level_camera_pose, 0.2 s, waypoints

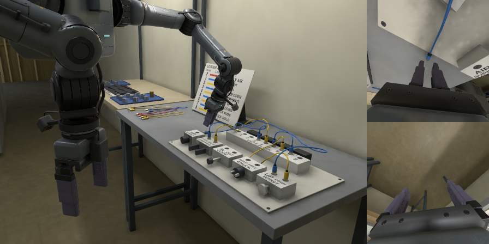R -185 298 477, 0 100 0, 23 0 97, 94. L 122 394 1247, -27 94 22, -63 0 -78, 22. Base. Camera 456, 0 30 95, 100 -1 0
R454575369500600500523500597094 L530599562473594522437500422022 B500500500

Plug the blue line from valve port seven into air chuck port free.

L530599562474594522436500423022
